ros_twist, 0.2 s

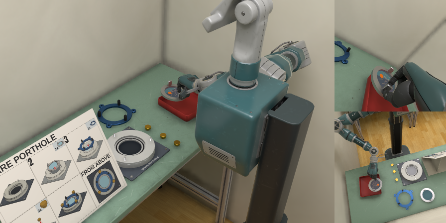R 482 -347 104, 39 -15 -91, 85 -34 41, 2, tips 17 34 124, 16 55 125, 7 45 63, -10 43 56, -22 42 51. Base. Camera -365 871 1112, 48 -64 -60, -78 -62 3

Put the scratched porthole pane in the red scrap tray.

twist: {linear: {x: 0.001, y: -0.121, z: -0.003}, angular: {x: 0.04, y: 0.00, z: -0.91}}
gripper: {position: 0.000}
thumb: {thumb_x: 0.000, thumb_y: 0.000, thumb_z: 0.000}
index: {index_x: 0.000, index_y: 0.000, index_z: 0.000}
middle: {middle_x: 0.000, middle_y: 0.000, middle_z: 0.000}
ring: {ring_x: 0.000, ring_y: 0.000, ring_z: 0.000}
little: {little_x: 0.000, little_y: 0.000, little_z: 0.000}
cmd_vel: {linear: {x: 0.000, y: 0.000}, angular: {z: 0.00}}
